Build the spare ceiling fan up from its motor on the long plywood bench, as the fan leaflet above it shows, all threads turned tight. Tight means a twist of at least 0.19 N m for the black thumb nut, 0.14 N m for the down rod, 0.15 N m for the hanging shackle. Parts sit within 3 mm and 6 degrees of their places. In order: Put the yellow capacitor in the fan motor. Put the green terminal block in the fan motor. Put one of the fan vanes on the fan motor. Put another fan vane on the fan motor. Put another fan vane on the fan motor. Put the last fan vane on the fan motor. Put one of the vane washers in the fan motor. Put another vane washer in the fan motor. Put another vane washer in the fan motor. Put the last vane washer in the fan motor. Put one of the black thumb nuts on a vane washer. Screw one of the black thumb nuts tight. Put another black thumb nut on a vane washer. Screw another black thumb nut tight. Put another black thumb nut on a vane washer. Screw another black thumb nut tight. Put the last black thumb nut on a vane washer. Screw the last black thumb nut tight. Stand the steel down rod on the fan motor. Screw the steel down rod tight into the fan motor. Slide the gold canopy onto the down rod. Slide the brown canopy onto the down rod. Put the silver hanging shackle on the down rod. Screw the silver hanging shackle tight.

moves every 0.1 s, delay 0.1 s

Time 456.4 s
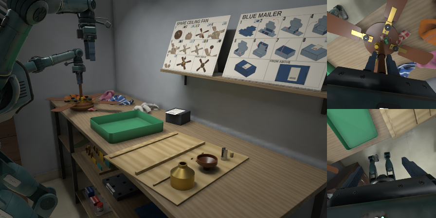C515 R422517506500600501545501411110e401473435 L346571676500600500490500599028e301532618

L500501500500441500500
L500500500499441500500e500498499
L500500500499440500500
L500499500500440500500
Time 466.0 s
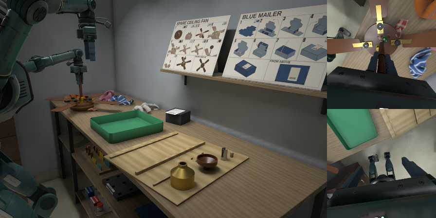C515 R422517506500600501545501411110e401474435 L346572676500600500562500579020e301532618

L501500499500560499500
L501500499501560499500e498498501
L501500499501559499500
L501500499500542499500
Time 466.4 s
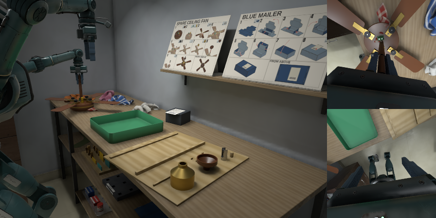C515 R422517506500600501545501411110e401474435 L346572676500600500600500493020e301532618

L501500499500519500500
hold
hold
L500500499500500500510
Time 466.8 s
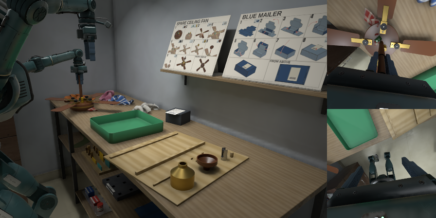C515 R422517506500600501545501411110e401474435 L346572676500600500594500466020e301532618

L500500499500500500508
hold
hold
L500500501499492500500
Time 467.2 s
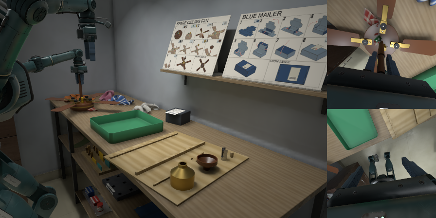C515 R422517506500600501545501411110e401474435 L346572676500600500594500466028e301532618

L500500501499471500500
L500500500500451500500
L500500500500442500500
L500500500500440500500e498498499
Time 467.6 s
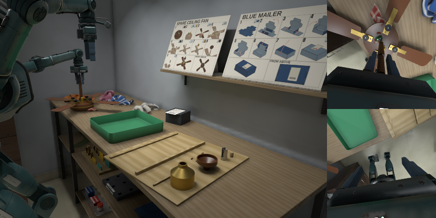C515 R422517506500600501545501411110e401474435 L346572676500600500599500514028e301532618

L500501500500440500500
L500500500500440500500
L500500500499440500500
L500500500499441500500
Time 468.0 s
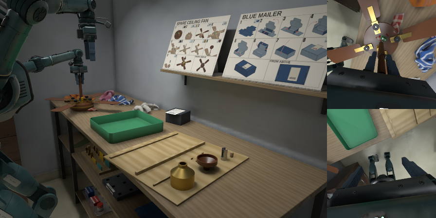C515 R422517506500600501545501411110e401474435 L346572676500600500552500585028e301532618

L500500500499441500500
L500500500500440500500e499498500
L500500500500440500500
L500500500500441500500
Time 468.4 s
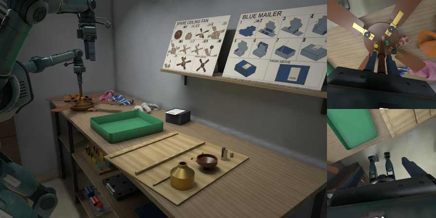C515 R422517506500600501545501411110e401473435 L346572676500600500468500595028e301532618

L500501500499441500500
L500500500499440500500
L500500500499440500500
L500500499500441500500e500498501
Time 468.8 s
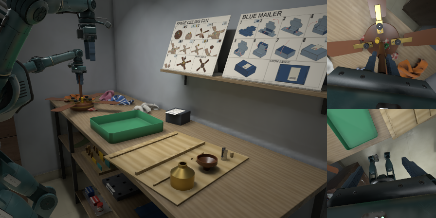C515 R422517506500600501545501411110e401473435 L346572676500600500411500546028e301533618

L500500500500441500500
L499499500500440500500
L500500500499440500500
L500501500499440500500
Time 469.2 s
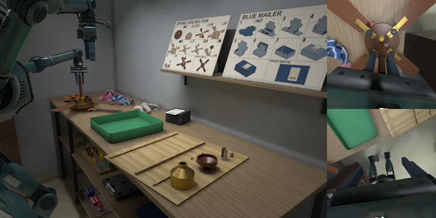C515 R422517506500600501545501411110e401474435 L346572676500600500412500452028e301533618

L500500500500441500500e499498500
L500500500500441500500
L500500500500440500500
L500501500500447500472
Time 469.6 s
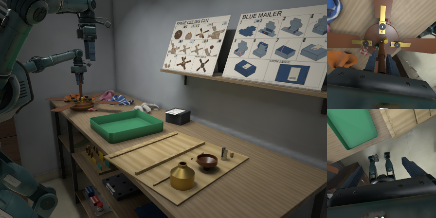C515 R422517506500600501545501411110e401474435 L346572676500600500480500402028e301533618

L500500500500470500500
L499500500500490500500
hold
L500499500500507500500
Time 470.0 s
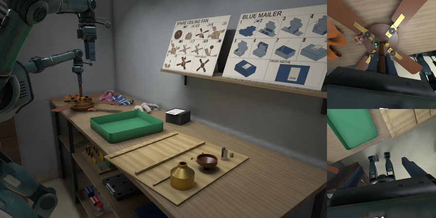C515 R422517506500600501545501411110e401474435 L346572676500600500518500402021e301533618

L500500500500529500500
L500500499500549500500
L500500500500558500500e499496499
L500500500500560500500
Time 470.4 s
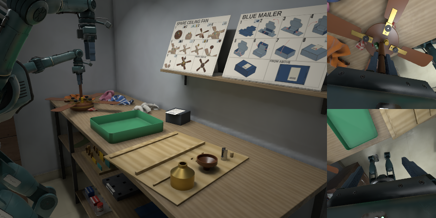C515 R422517506500600501545501411110e401474435 L346572676500600500480500402020e301533618

L500500500500560500500
L500500500501560500500
L500500501501559500500
L500500501500559500500
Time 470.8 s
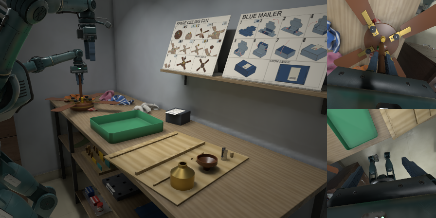C515 R422517506500600501545501411110e401473435 L346572676500600500412500452020e301533618

L500500501500560499500
L501500501500560499500
L501500501501560499500e499497500
L501500501501560499500
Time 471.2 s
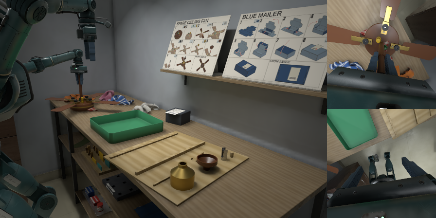C515 R422517506500600501545501411110e401473435 L346572676500600499407500537020e301533618

L501500501501560499500
L501500500501559500500
L502500500501559500500
L502500500500560500500
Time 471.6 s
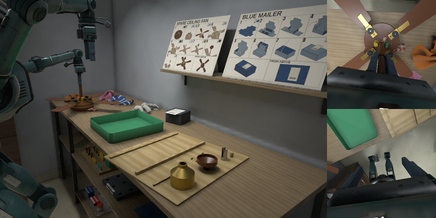C515 R422517506500600501545501411110e401474435 L346572676500600500478500598020e301533618

L502500500500560499500e501498500
L502500500500560499500
L502499500500560499500
L502499499501560499500
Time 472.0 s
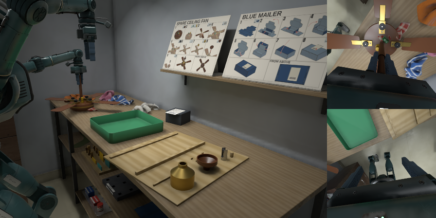C515 R422517506500600501545501411110e401474435 L346572676500600500552501585020e301532618

L502499499501560499500e498498500
L501499499500560499500
L501499499500560499500
L501499499500553500500
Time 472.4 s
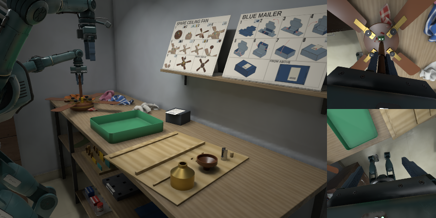C515 R422517506500600501545501411110e401474435 L346572676500600500600500504020e301532618

L501499499500531499500
hold
hold
L500499499500500500510
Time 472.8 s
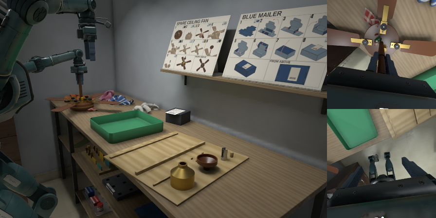C515 R422517506500600501545501411110e401474435 L346572676500600500594500466020e301532618

L500499499500500500508
L500500499
L500501500500483500500
L500501500500459500500e499498500
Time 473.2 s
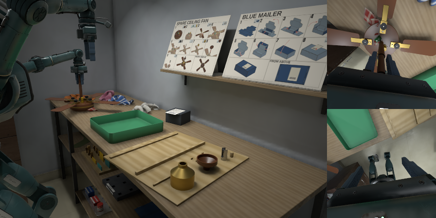C515 R422517506500600501545501411110e401474435 L346572676500600500595500468028e301532618

L500500500500444500500
L500499500500441500500
L500500500499440500500
L500500500499440500500
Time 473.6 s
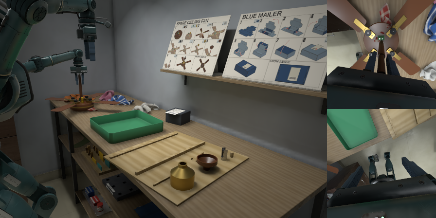C515 R422517506500600501545501411110e401473435 L346572676500600500589500545028e301532618

L500500500500441500500
L500500500500441500500e499497500
L500500500500440500500
L500500500500440500500
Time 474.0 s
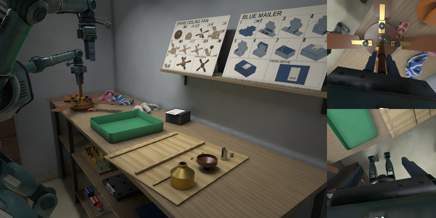C515 R422517506500600501545501411110e401474435 L346572676500600500522500597028e301532618

L500500500499440500500
L500500500499440500500
L500500500500441500500
L500500500500441500500
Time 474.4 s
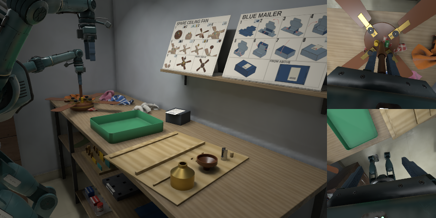C515 R422517506500600501545501411110e401474435 L346572676500600500439500579028e301533618

L499500500499440500500e499497499
L500501500499440500500
L500500500500441500500
L500500500500441500500
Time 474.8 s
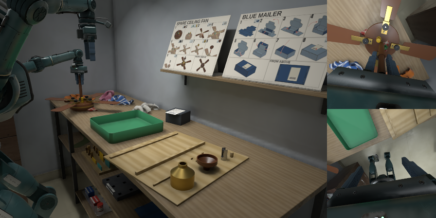C515 R422517506500600501545501411110e401473435 L346572676500600500401500515028e301532618

L500500500500440500500
L500500500500440500500
L500500500499441500500
L500500500499441500500e500497499
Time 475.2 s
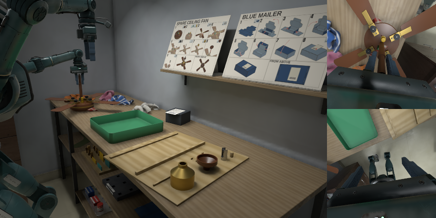C515 R422517506500600501545501411110e401473435 L346572676500600500425500434028e301533618

L500500500500440500500
L500500500500441500472
L500500500500458500500
L500500500500481500500
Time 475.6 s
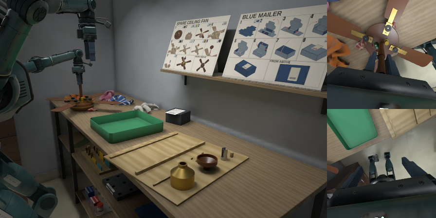C515 R422517506500600501545501411110e401474435 L346572676500600500510500400021e301533618

hold
L500500500500501500500
L500500500500517500500
L500500500500540500500
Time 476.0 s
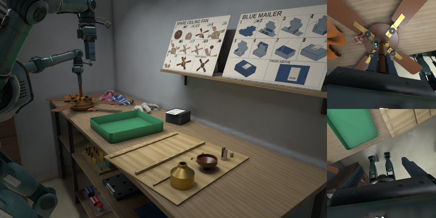C515 R422517506500600501545501411110e401474435 L346572676500600500518500402020e301533618

L500500500500554500500
L500500500501558500500
L500500500501558500500
L500500500500558500500e499496499
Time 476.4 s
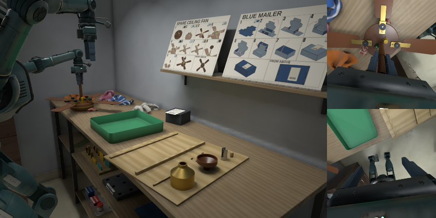C515 R422517506500600501545501411110e401474435 L346572676500600500451500413020e301533618

L500500500500558500500
L500500500500558499500
L501500500500558500500
L501500500501558500500
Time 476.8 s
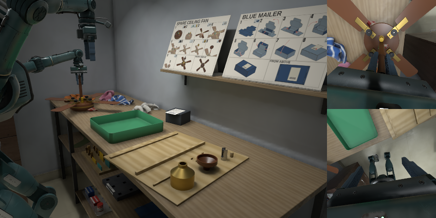C515 R422517506500600501545501411110e401473435 L346572676500600500401500490020e301533618

L501500500501558499500
L501500500500558499500
L501500500500558500500
L501500500500558500500e500497499
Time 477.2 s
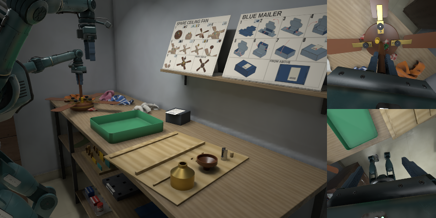C515 R422517506500600501545501411110e401473435 L346572676500600500426500568020e301533618

L501500500500559499500
L501500500500559499500
L501500500500558500500
L501500500500558500500
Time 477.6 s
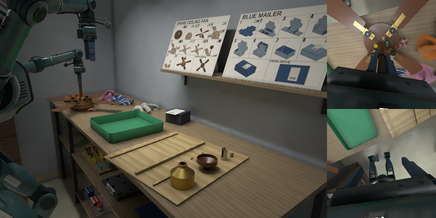C515 R422517506500600501545501411110e401474435 L346573676500600500503500600020e301533618

L501500500501558500500
L501500500501558499500e497496500
L501500500500558499500
L501500500500558499500
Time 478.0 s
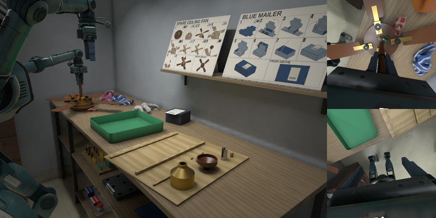C515 R422516506500600501545501411110e401473435 L346573676500600500577500564020e301532618

L501500499501542500500
L501500500501519500500
L500500501500505500500
hold
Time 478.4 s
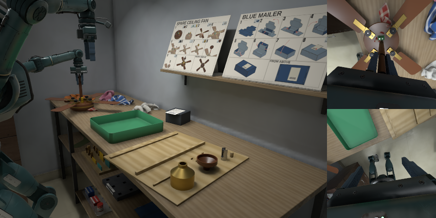C515 R422517506500600501545501411110e401473435 L346573676500600500598500521021e301532618

hold
L501500501500508500500
L501500501500515500500
L501500500501519499500
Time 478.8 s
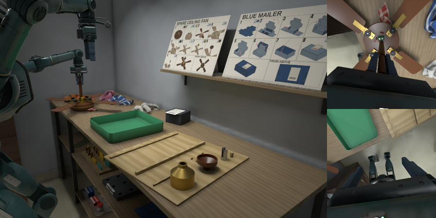C515 R422517506500600501545501411110e401473435 L346573676499600499599501514021e301532618

L501500500501518499500
L500500500500512500500
hold
hold
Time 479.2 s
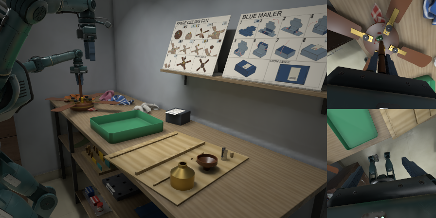C515 R422517506500600501545501411110e401473435 L346573676500600500600500493021e301532618

hold
L501500500500500500520
hold
hold
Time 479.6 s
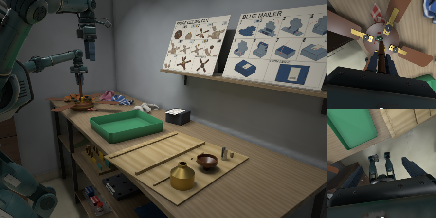C515 R422517506500600501545501411110e401473435 L346573676500600500600500493026e301532618

hold
hold
hold
L499481500
L499461500
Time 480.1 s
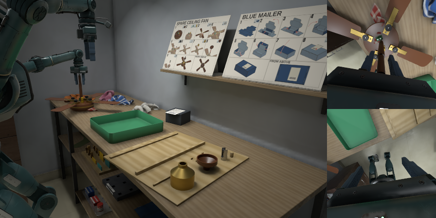C515 R422517506500600501545501411110e401473435 L346573676500600500600500493040e301532618

L500449499
L500450499
L500466500500500500500
L500486500
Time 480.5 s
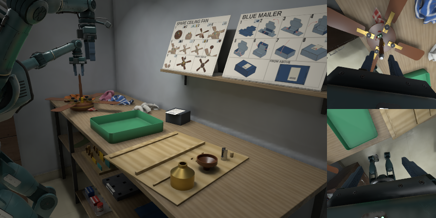C515 R422517506500600501545501411110e401473435 L346554676500600500600500493040e307525617

L500498501
hold
L500500500
hold
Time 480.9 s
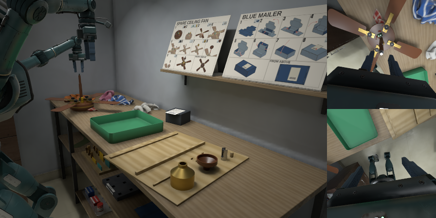C515 R422517506500600501545501411110e401473435 L346550676500600500600500493040e309523617

hold
B501497499
B502493497
B504487494
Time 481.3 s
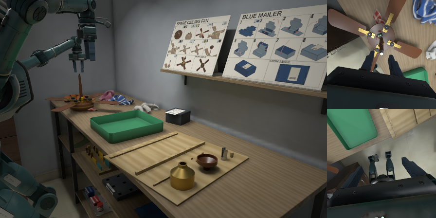C515 R423517505500600501545501410110e402473434 L347550675500600500600500493040e310523616

L501499499 B505482492
B506478490
B507474488
B508470487
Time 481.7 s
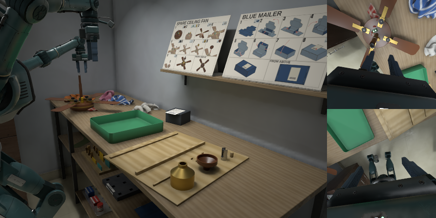C515 R428517498500600501543501410110e405473427 L355550670500600500600500491040e317523611

B509467486
B509465484
B510463483
B510462483
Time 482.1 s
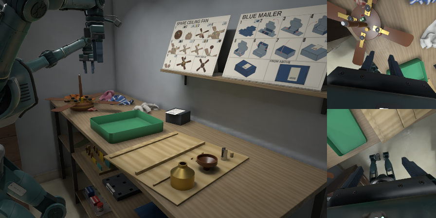C515 R439517480500600501538501408110e414473409 L375550655500600500599500486040e336523598

B510462484
B509463484
B509464484
B509466485
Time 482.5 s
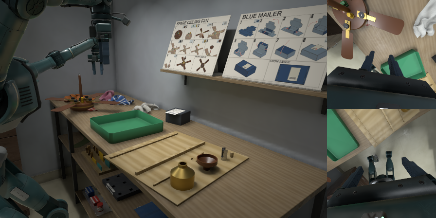C515 R448517464500600501534501406110e419473396 L392550642500600500598500482040e348523587

B509469486
B508473488
B506477489
B505481491
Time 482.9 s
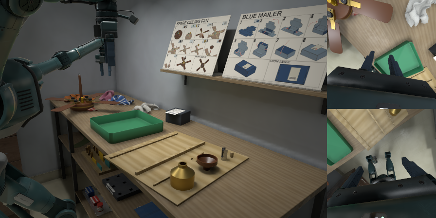C515 R457517447500600501530501405110e425473379 L409550627500600500597500478040e364523573

B504486493
B503491496
hold
hold
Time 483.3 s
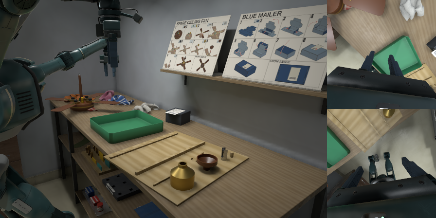C515 R460517440500600501528501404110e427473374 L416550621500600500597500476040e368523569

hold
hold
hold
L508503486503504499500
